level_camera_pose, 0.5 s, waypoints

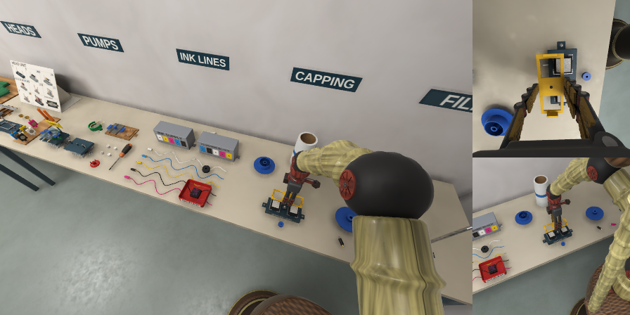R 248 839 427, 1 100 1, -33 1 -94, 57. Base. Camera 934, 0 78 62, 100 0 0
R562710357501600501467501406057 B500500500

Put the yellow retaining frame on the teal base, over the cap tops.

R560712349500600500468499405048
